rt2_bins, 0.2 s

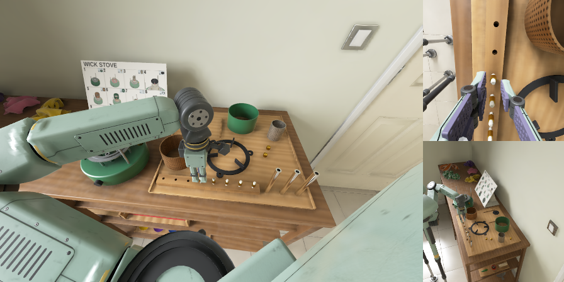R 472 -126 87, 0 0 -100, 86 -52 0, 22. Base. Head -28 46. Camera 227 -38 506, 61 -33 -72, -47 -88 0

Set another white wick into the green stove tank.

0 128 128 116 128 128 128 209 128 128 128 128 128
